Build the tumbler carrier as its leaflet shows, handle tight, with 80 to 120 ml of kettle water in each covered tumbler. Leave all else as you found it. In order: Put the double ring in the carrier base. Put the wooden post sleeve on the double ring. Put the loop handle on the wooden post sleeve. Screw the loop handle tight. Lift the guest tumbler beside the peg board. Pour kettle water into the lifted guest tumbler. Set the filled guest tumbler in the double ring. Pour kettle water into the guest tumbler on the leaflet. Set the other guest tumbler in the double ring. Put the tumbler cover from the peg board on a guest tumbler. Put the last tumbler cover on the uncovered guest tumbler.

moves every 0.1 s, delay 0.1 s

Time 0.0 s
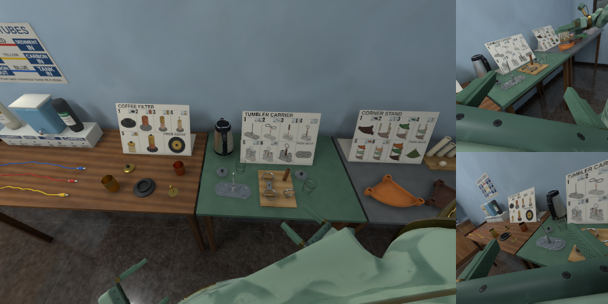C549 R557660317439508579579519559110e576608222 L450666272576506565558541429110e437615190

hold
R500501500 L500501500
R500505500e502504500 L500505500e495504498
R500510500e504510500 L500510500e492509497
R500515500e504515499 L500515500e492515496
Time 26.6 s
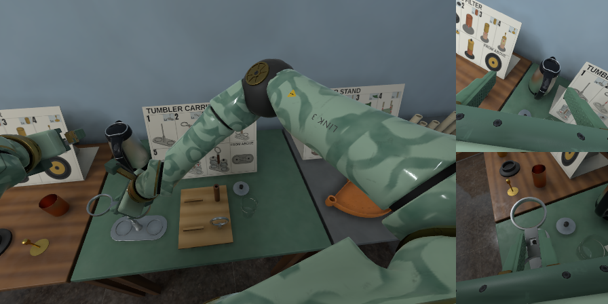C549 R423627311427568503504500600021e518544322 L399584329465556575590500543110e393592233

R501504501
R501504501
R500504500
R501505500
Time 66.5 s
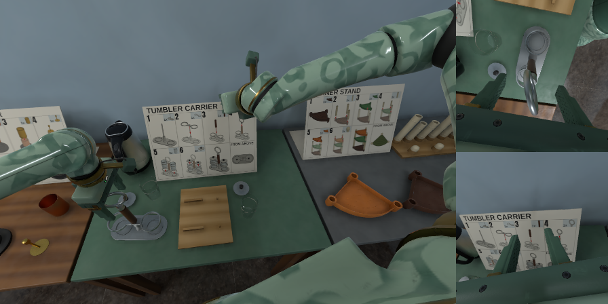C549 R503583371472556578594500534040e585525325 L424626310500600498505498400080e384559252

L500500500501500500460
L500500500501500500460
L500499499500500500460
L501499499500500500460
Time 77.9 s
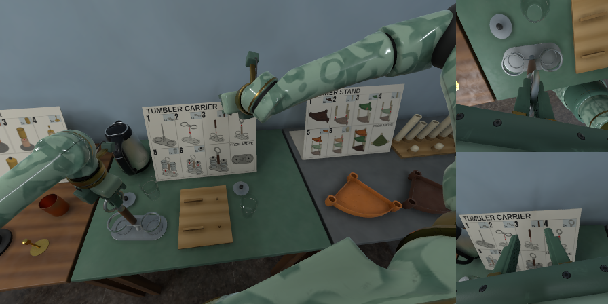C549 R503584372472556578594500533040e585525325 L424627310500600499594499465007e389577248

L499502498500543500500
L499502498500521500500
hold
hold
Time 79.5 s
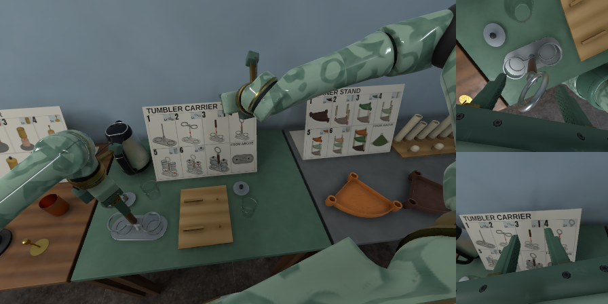C549 R503584371472556578594500533040e585525325 L424627309501600498582498443080e389577247

L500499500500445500500e498496501
L501500499500445500500
L501500499500445500500
L500499500500446500500
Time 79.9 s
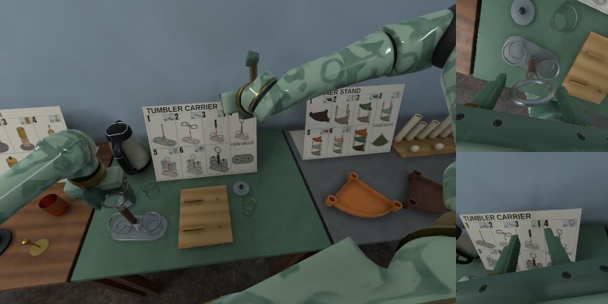C549 R503584371472556578594500533040e585525325 L424627309500600498595500532080e388575248

L500499500500445500500
L500500499500445500500
L500499499500445500500
L501499500500445500500
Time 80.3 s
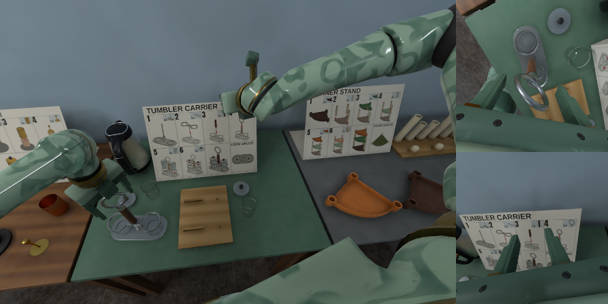C549 R503584371472556578594500533040e585525325 L424627309500600498540502591080e386571249

L501499500500445500500
L501500500500445500500
L500500500500445500500e499497501
L500500500500445500500
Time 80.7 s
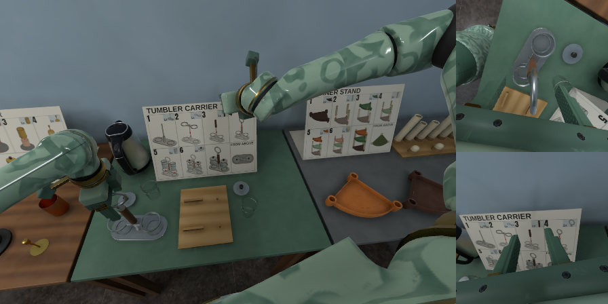C549 R503584371472556578594500533040e585525325 L424627309500600498459502591080e385568250

L500499500500445500500
L500499500501445500500
L500500499501445499500
L500499500500446499500
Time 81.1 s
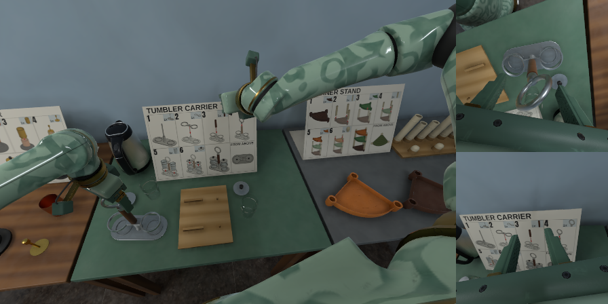C549 R503583371472556578594500533040e585524325 L424627310500600498405500531080e385566251

L500499500500446499500
L500499500500445500500
L500500499500445500500
L501500499500445500500
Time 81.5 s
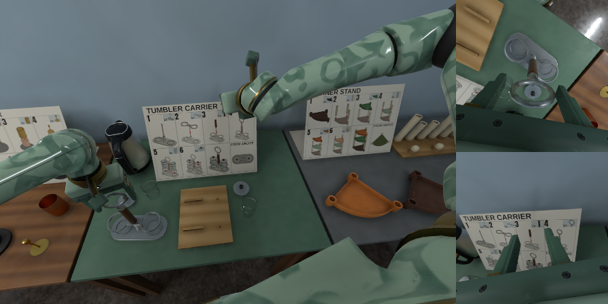C549 R503583371472556578594500533040e585525325 L424627310500600498413499451080e384562251

L500499499500445499500
L500499500500445499500
L500500500500449500500
L500500500500469500500
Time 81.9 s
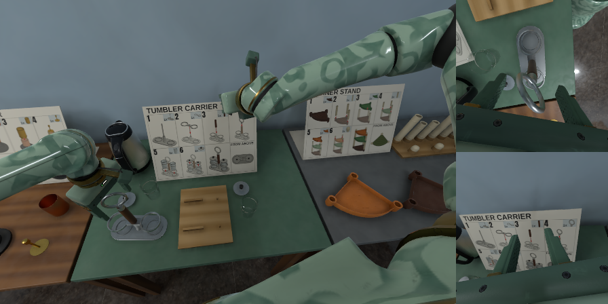C549 R503583371472556578594500533040e585525325 L424627310501600498478498403080e383559252

L500499499500489500500
L500499499
hold
L500500500500500500460
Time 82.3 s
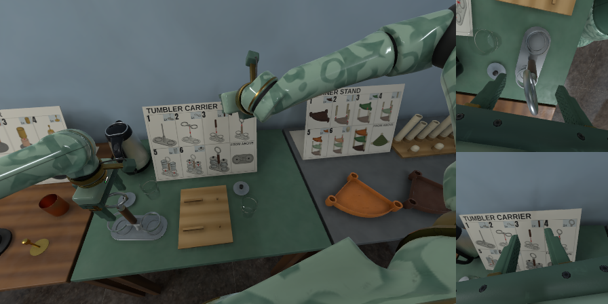C549 R503583371472556578594500533040e585525325 L424627310501600498506498400080e383558252

L500500500500500500460
L500499500500500500460
L500499499500500500460
L500500499500500500462
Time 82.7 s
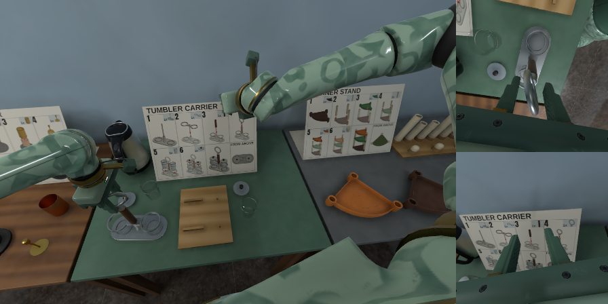C549 R503583371472556578594500533040e585525325 L424627310501600498506498400038e383558252

hold
L501500499500504500500
L501501500500523500500
L501501500500543500500
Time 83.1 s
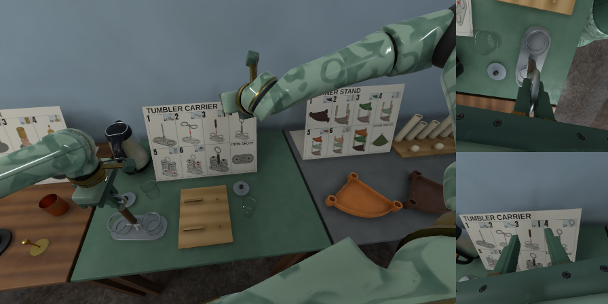C549 R503583371472556578594500533040e585525325 L424627310501600498504498400007e383558252

L501502500500552500500e502511497
L501502500500554500500
L501502500500555500500
L501502500500555500500
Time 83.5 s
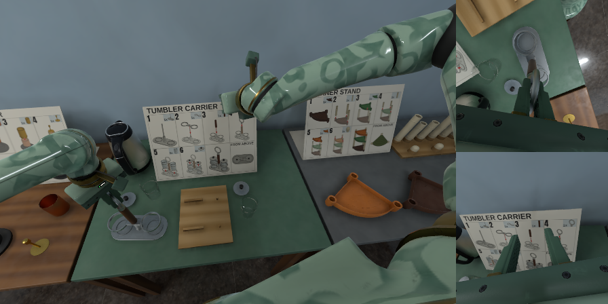C549 R503584372472556578594500533040e585525325 L424627310501600498438499422007e384562252

L501502500500554501500
L501503500500554501500
L501504500500554500500
L501505500500555500500
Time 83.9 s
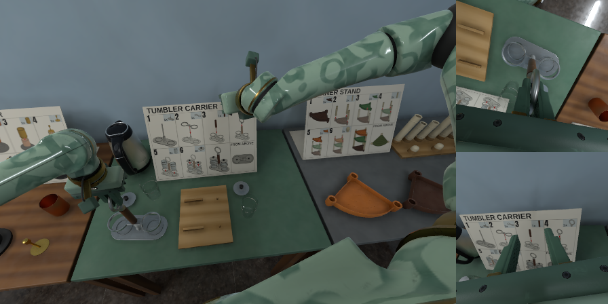C549 R503584372472556578594500533040e585525325 L424627310500600498400500491007e385564251

L501506500500555500500
L502507500500555501500e504513498
L502507500500554501500e505513498
L502507499499554500500e504511498
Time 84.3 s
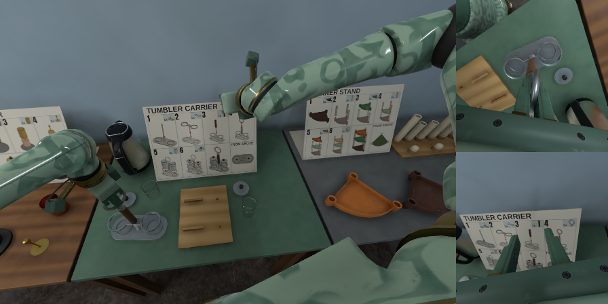C549 R503584372472556578594500534040e585525326 L423627310500600498425501566007e385567251

L502507499499555501500
L502507499499551501500
L502507499499532500500
L502507499500512500500
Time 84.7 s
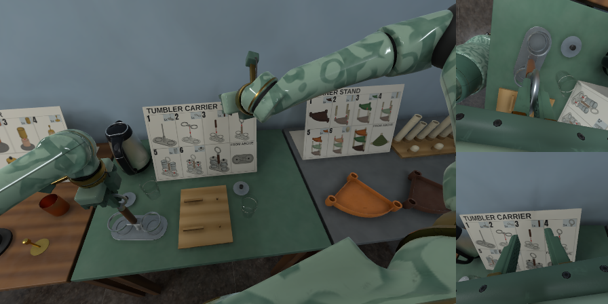C549 R503584372472556578594500534040e585525325 L423627310500600499495501600007e386570250

hold
hold
L502505499499518500500
L502504499499532500500
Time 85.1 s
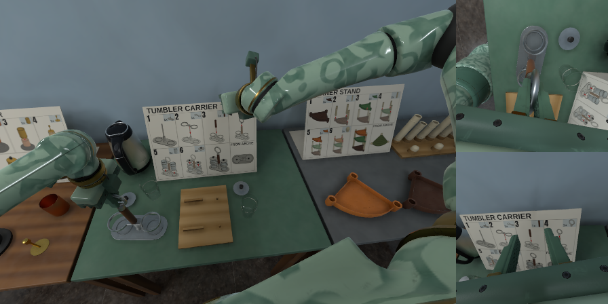C549 R503584372472556578594500534040e585525325 L424627310500600499505501600007e386570250

L502503499499524500500
hold
L502503499500502500500
hold
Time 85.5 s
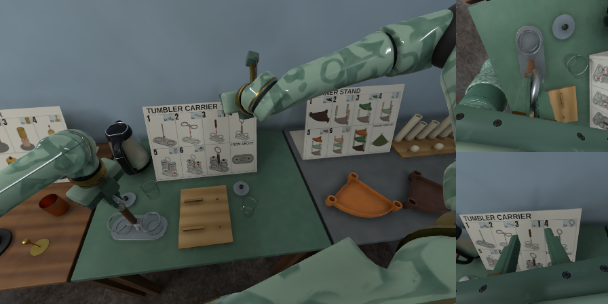C549 R503584372472556578594500533040e585525325 L424627310500600498535501594007e386571249

hold
L502503499500518500500
L501503499500532501500
L501503499500524501500
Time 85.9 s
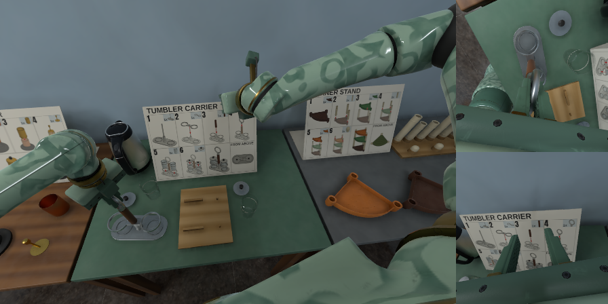C549 R503584372472556578594500533040e585525325 L424627310500600499545501589007e386571249

L501503499500509500500
hold
hold
L501503499499516500500
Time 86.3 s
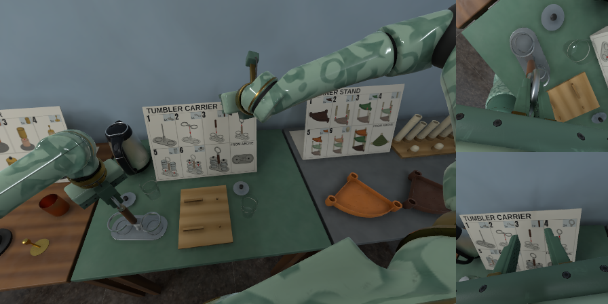C549 R503584372472556578594500533040e585525325 L424627310500600499562501578007e387572249

L501503499499532500500
L501505499500537500500e504510497
L501506499500534500500
L501506499500522500500
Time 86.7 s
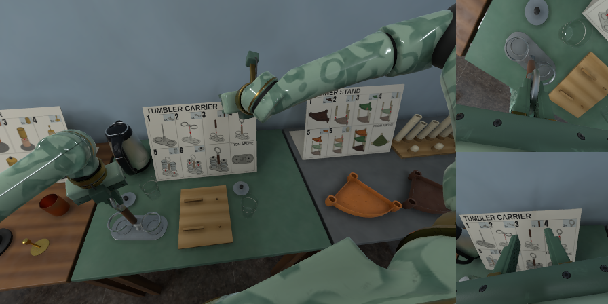C549 R503584372472556578594500533040e585525325 L424628310500600499589500545007e387573249

hold
hold
hold
L501505498500516501500
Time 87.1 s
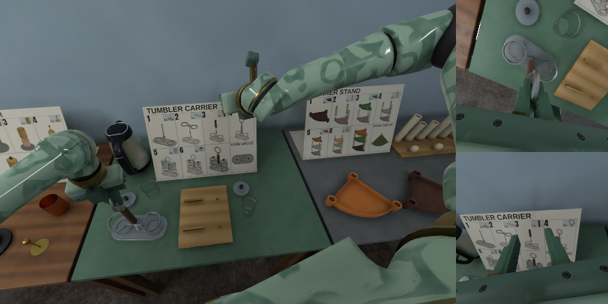C549 R503584372472556578594500533040e585525325 L424628310501600499594500533007e387574249

L500504498500531501500
L501505499499537500500
L501506499499535500500
L500506499500522500500
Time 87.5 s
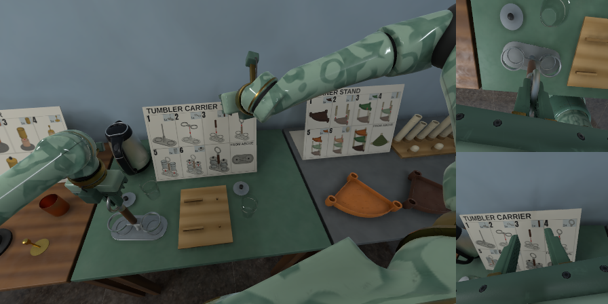C549 R503584372472556578594500534040e585525325 L424628310501600499600499491007e388575248

hold
L500506499500502500500
hold
hold
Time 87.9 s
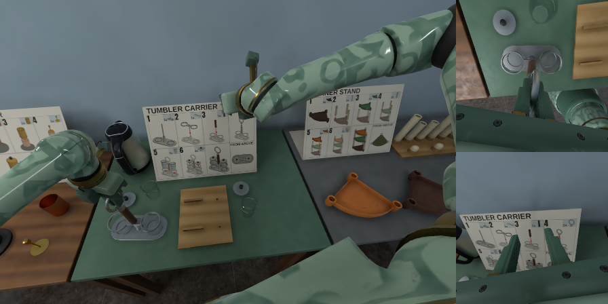C549 R503584372472556578594500533040e585525325 L424628310501600499597499478007e388576248

L500505498499515500500
L500503499499531501500
L500505499500537501500e504509498
L500506499500535500500e505510497
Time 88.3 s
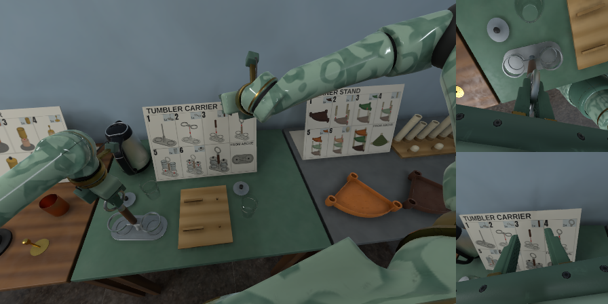C549 R503584372472556578594500533040e585525325 L424628310500600499587499450007e388576248

L500506499499522500500
hold
hold
hold
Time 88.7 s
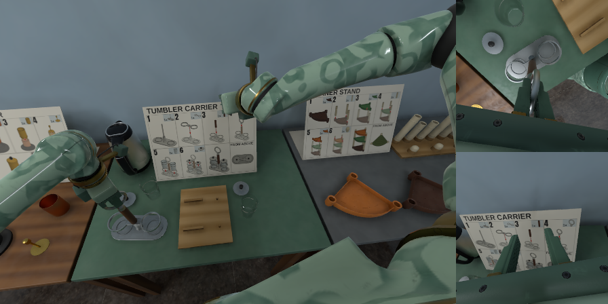C549 R503584372472556578594500533040e585525325 L424628310501600499571499430007e389578248

L500506499500501500540
L500506499500500500540
L500506499499500500540
L500501500500500500540
L500499499500500500532
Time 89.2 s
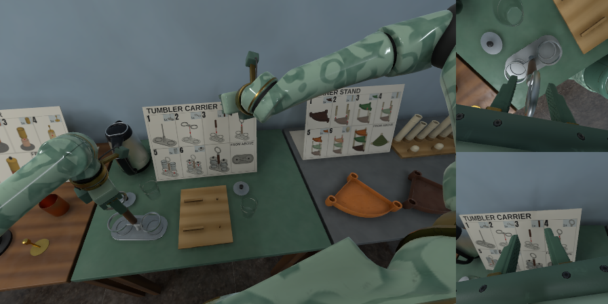C549 R503584371472556578594500534040e585525325 L424629310501600498571498430047e390579247

hold
L500499500500497500500
L500496500500479500500
L500493500500459500500
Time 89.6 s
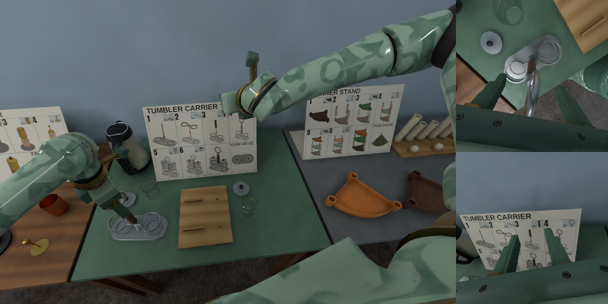C549 R503584372472556578594500534040e585525325 L424629310501600498572498431079e390578247

L500495499500449500500
L501498499500448500500
L501500500500448500500
L500500500500448500500
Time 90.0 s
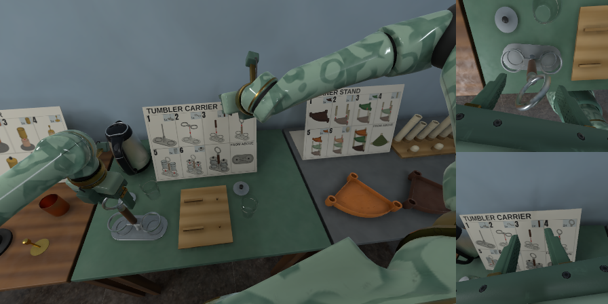C549 R503584372472556578594500533040e585525325 L424627310500600498600500493079e388575248

L500500499500448500500
L501499499500448500500
L500499500500449500500
L500500500500448500500
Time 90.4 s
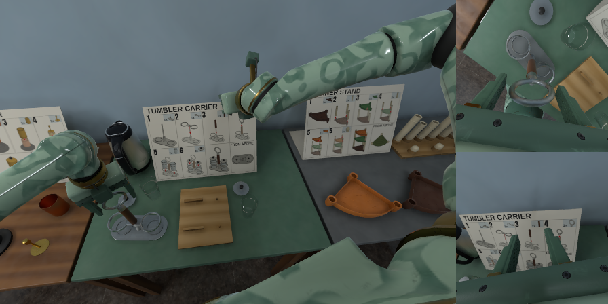C549 R503584372472556578594500533040e585525325 L424627310500600498576501565079e387572249

L501500500500448500500e499498501
L501499499500448500500
L501499499500448500500
L500499500501449500500
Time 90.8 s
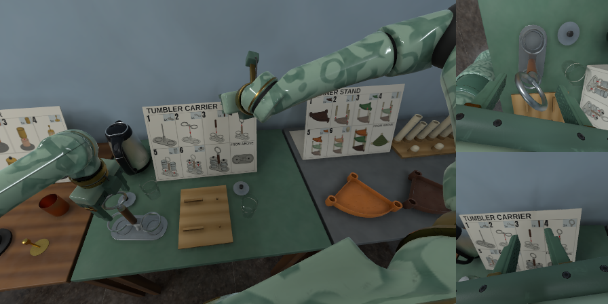C549 R503584371472556578594500534040e585525325 L424627310500600498507502600079e386570250

L500500500501449500500
L500500500500452499500
L500500500500470499500
L500500500500489500500
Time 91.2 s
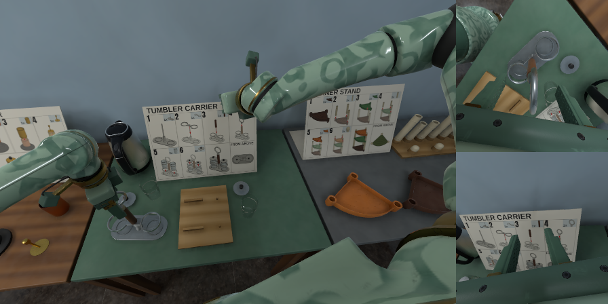C549 R503583371472556578594500533040e585525325 L424627310500600498436501577079e385567250

hold
hold
L501499499500501500460
L501499499500500500460
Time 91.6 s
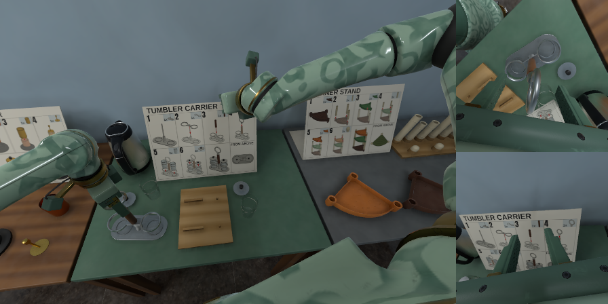C549 R503584371472556578594500533040e585525325 L424627310500600498429501570079e385567251

L500500500500500500460
L500500500500500500460
hold
hold
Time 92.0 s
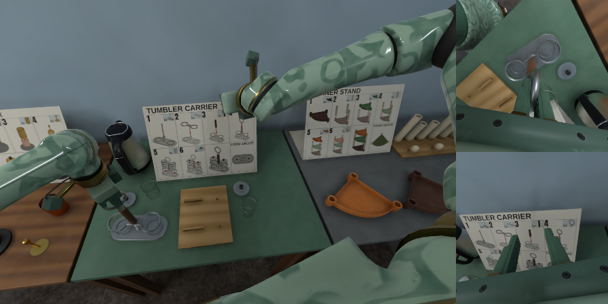C549 R503584371472556578594500533040e585525325 L424627310500600498429501571007e385567251

L501500499500503500500
L501501498500516500500
L501502498500530500500
L500504498500536500500
